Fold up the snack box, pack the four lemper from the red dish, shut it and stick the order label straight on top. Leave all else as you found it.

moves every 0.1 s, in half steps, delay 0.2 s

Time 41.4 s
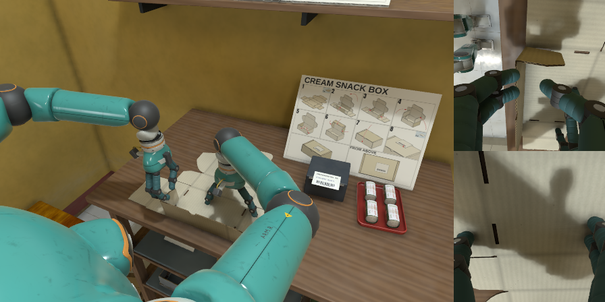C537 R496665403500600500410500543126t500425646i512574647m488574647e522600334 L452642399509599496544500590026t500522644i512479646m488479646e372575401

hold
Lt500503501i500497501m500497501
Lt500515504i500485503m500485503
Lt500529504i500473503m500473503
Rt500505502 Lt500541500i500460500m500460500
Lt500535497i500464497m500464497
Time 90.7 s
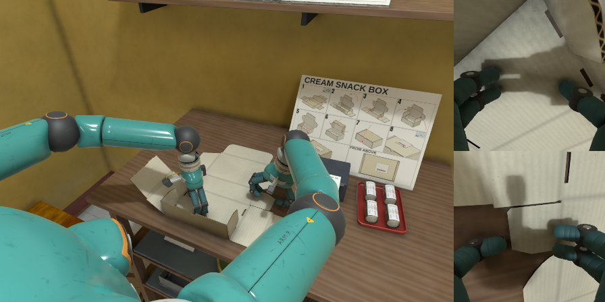C537 R524666409475596513414472543047t500467630i512532630m488532630e530597329 L469665407501600500461500592066t500542641i512459642m488459642e396590395

R501514503
R503512503 Li500496501
R501502503 Lt500506502
R501502503
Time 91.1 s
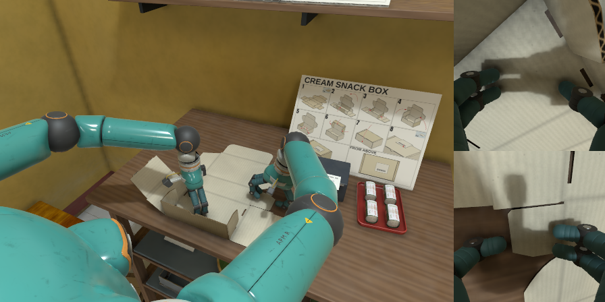C537 R524667408475596513414472543047t500467629i512532630m488532630e530598329 L469665407501600500461500592066t500542641i512459642m488459642e396590395

hold
hold
hold
Lm500494502
hold
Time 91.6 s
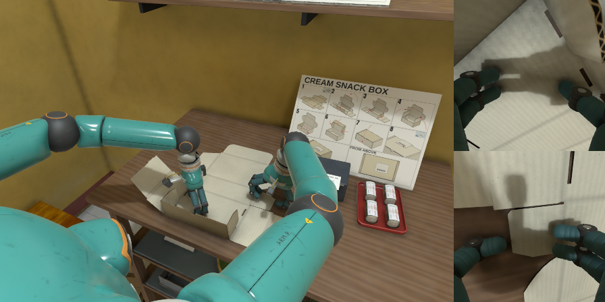C537 R524667408475596513414472543047t500467629i512532630m488532630e530598329 L469665408500600501461499592066t500542642i512459642m488459642e396590395

R498504506
R493504508
R489502509
R491504510
R491504508
R491504508 Lt500506501
